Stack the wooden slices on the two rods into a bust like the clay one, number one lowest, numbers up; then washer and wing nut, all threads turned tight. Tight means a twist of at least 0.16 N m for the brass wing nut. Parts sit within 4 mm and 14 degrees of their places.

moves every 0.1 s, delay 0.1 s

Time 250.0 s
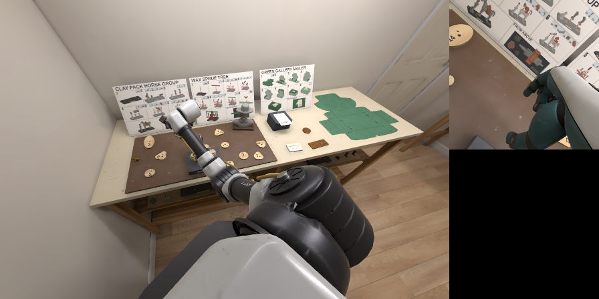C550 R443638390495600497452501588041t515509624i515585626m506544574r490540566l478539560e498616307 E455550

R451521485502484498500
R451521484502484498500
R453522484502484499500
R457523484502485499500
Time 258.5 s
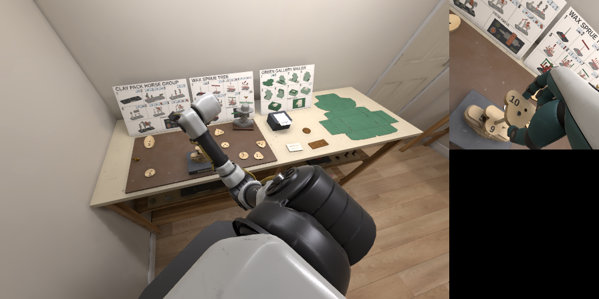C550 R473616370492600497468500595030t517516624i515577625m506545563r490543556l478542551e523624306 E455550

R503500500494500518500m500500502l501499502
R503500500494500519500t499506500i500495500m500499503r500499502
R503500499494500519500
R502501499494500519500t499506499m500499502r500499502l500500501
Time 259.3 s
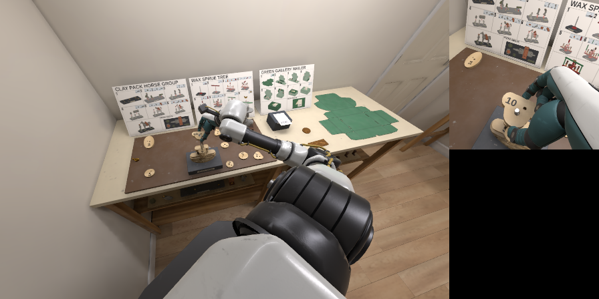C550 R473617370451586484468500595029t515517624i514578625m506544567r490542559l478540554e573599316 E455550

R494499498504500490500r500500501l500500501
R495502498t501504500m500500501
R498504499500500499500
R500505499499500502500
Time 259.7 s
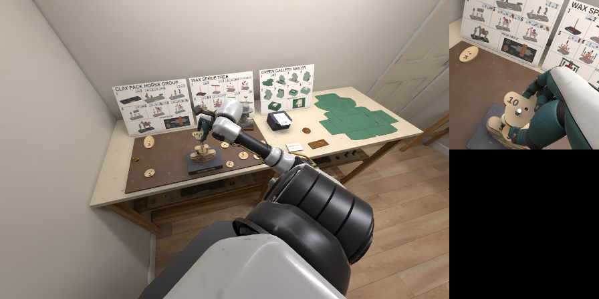C550 R473618369459590487468500595030t514516624i515578625m506544568r490542560l478540555e564609313 E455550

R500505499499500503500
R500505499499500503500
R499503499
Ri500495500l501500500
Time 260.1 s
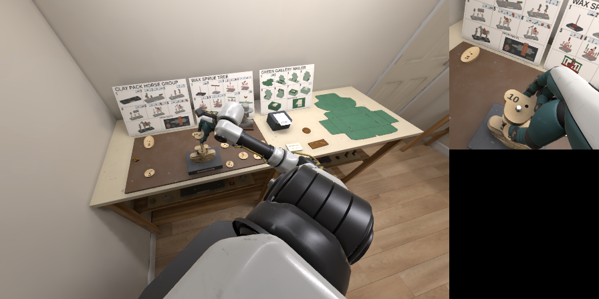C550 R473620369456588485469500595027t515519624i515577625m506544568r490542560l478540555e567607313 E455550

Rt500501500
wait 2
R498497499
R498496499i501497500
Ri500499500
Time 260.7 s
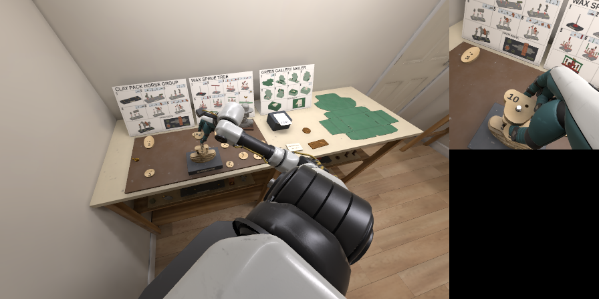C550 R473619369456588485469500595027t514518625i514577625m506544568r490542560l479540555e567607313 E455550

Rt501499500i500501500
Rt501497500i500503500
Rt501495500i500505500
R499498499t500486500i500513500m500500503r500500502l500500502
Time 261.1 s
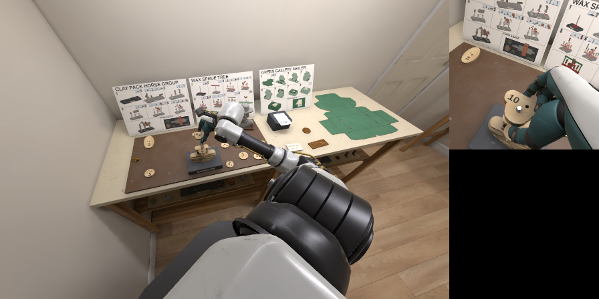C550 R473619369455588485468500595031t515516625i514580625m506544568r490542560l479540555e567607313 E455550

Rt500488500i500509500m500500504l500499503
Rt500492500m500500505l500498503
Ri501500500r500500502l500499503
Rm500500502
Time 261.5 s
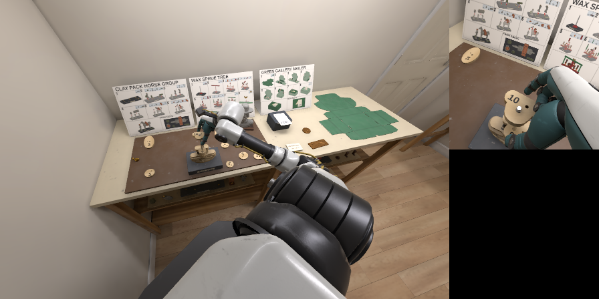C550 R473619369455588485468500595047t515505625i515589626m506544573r490542563l478539558e567606313 E455550

R499499499m500500501r500500502
R502499500501500498500
R506498501501500496500r500499501
R508498502502500494500r500499501
R509498503502500494500
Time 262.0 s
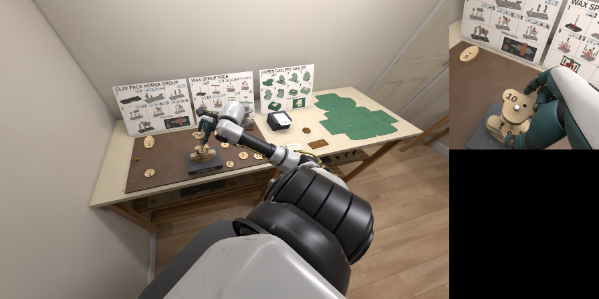C550 R475619370459590486469500595047t515505625i515589626m506544574r490541565l478539559e569604314 E455550

R508498503502500494500r500499501
R508497503502500494500
R505489501502500494500
R502482501503500493500
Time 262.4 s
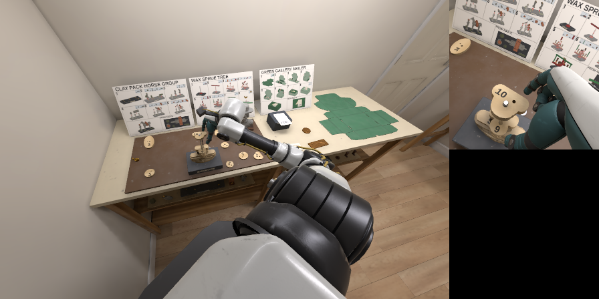C550 R479619372466593489469500595047t515505625i515589626m506544574r490540566l478539559e570601316 E455550

R499482500504500490500
R497487500505500486500
R495491498505500483500
R494492497505500482500
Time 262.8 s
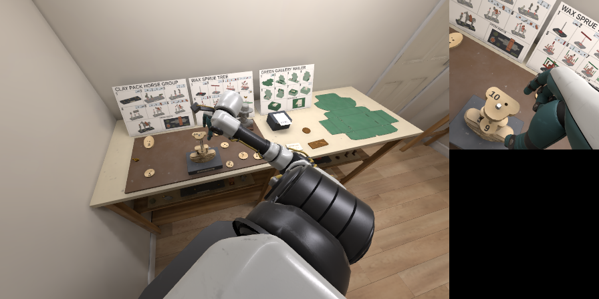C550 R480613372477597493469499595047t515505625i515589626m506544574r490540566l478539559e557610316 E455550

R495493497504500485500
R497494497503500488500
R499496498502500493500
hold
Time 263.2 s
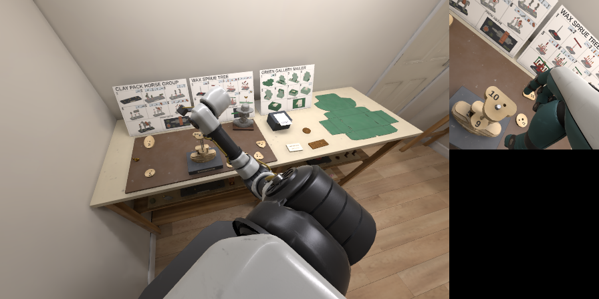C550 R480611372499600499468500595047t515505625i515589626m506544574r490540566l478539559e527620311 E455550

hold
hold
hold
hold
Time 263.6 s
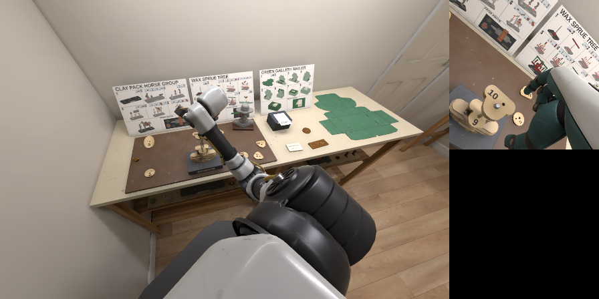C550 R480611372500600500468500595047t515505625i515589626m506544574r490540566l478539559e526621311 E455550

hold
R498498498
hold
hold
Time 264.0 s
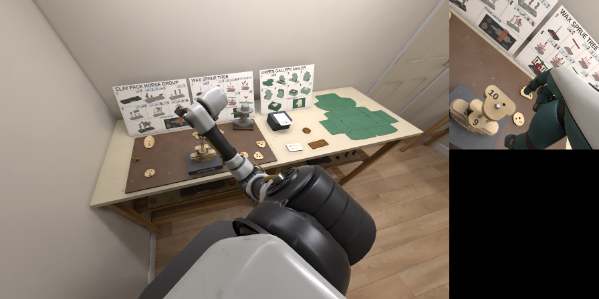C550 R479610372500600500468500595047t515505625i515589626m506544574r490540566l478539559e525621311 E455550

hold
R500500499499501502500t500501500i500498500
R500501499497503505500t500503500i500496500m500500498r500501498l501500499
R502503499494505509500t500501500i500499500m500500501r499500500l501500500
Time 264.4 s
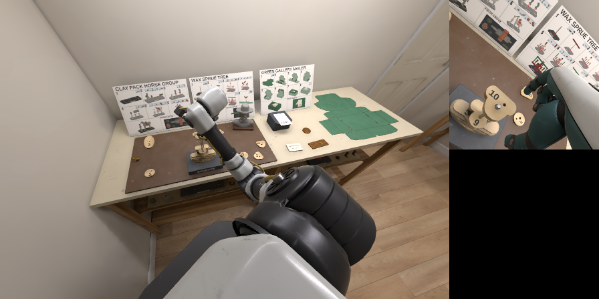C550 R479611372498600499469501595046t515505625i515588626m506544574r490540566l478539559e528620312 E455550

R502504499492506512500t500504500i500496500m500500498r500500498l500500499
R503504499492507513500t500499500i500501500m500500501r500500501l500500501
R502504499492508514500
R501504498492508514500
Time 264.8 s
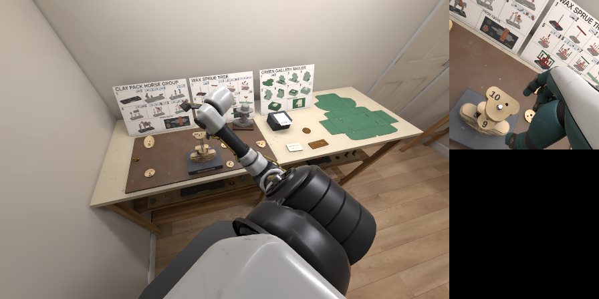C550 R480613371482598489477506597043t515507625i515586626m506544573r490540565l479539559e547614316 E455550

R501504498492508514500m500500501
R501503498494507511500
R500502498496505508500
R498501499498502505500
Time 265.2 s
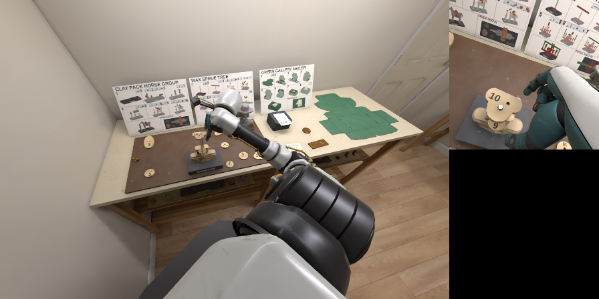C550 R480615371465592483486513598045t515506625i515587626m506543574r490540566l479539560e564604318 E455550

hold
R498499500
hold
hold
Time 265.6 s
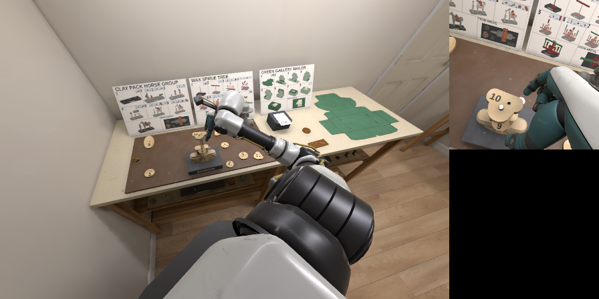C550 R480615371462591482486514598045t515506625i515587626m506543574r490540566l479539560e567602318 E455550

hold
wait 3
R494500500t500501500i500498500
R489502499t500506500i500493500m500500498r500500499l500500499
R485503498t500501500i500498500m501500500r500499500l500501500
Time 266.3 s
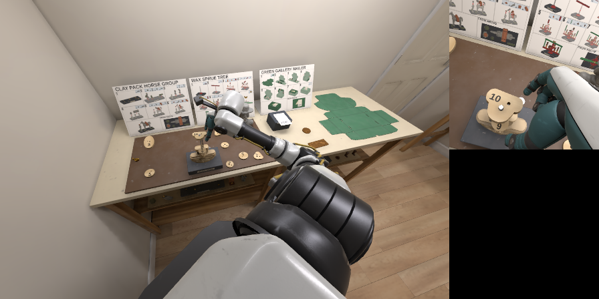C550 R479615371462591482486513598044t515506625i515586626m506543574r490540566l479539560e562606317 E455550

R485502497t500506500i500495500m500500499r500500499l500500499
R486502497t500498500i500504500m500500501r500500501l500500501
R488502497
R492501498
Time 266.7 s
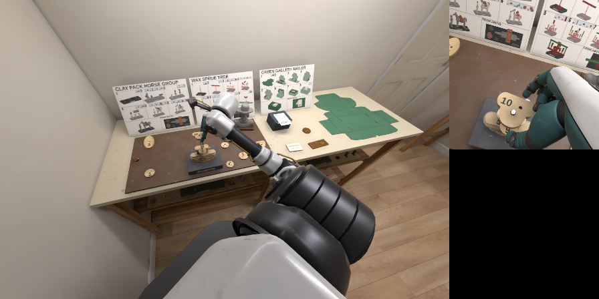C550 R474617370462591482486514598039t515509625i515584626m506543574r490540566l478539559e549616313 E455550

hold
hold
Rt500504500i500496500
hold
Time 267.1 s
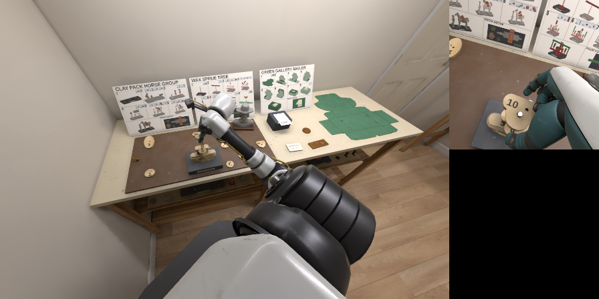C550 R472617370462591482486513598043t515507625i515586626m506544574r490540566l478539560e547617313 E455550

Ri500496500
Rt500503500i500496500
Rt500503500i500495500
Ri500495500
